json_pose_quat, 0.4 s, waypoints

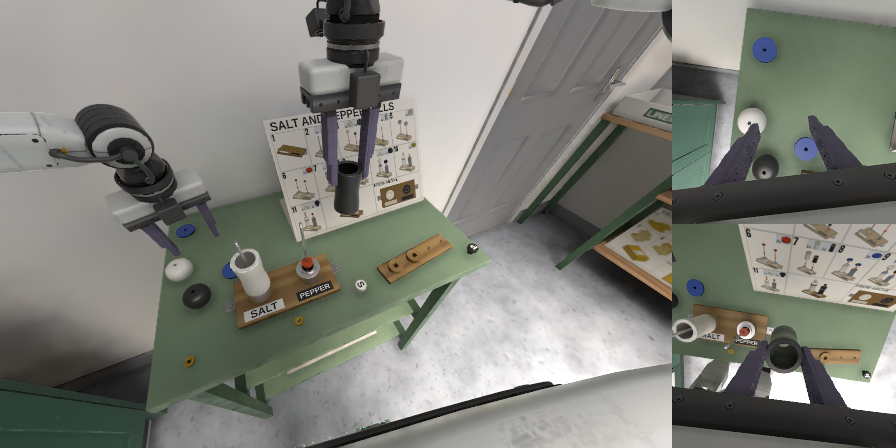R 477 -109 243, 0 -1 -100, 21 -98 1, 49. L 524 222 86, 19 9 -98, 46 -89 0, 73. Base. Camera 148 -17 469, 68 -14 -72, -21 -98 0
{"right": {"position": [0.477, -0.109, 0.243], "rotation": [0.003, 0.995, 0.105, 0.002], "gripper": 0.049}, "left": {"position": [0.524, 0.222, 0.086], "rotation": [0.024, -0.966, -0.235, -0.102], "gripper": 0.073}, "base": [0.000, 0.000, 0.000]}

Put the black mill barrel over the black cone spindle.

{"right": {"position": [0.437, -0.027, 0.294], "rotation": [0.002, 0.995, 0.105, 0.001], "gripper": 0.042}, "left": {"rotation": [0.024, -0.966, -0.234, -0.102]}}
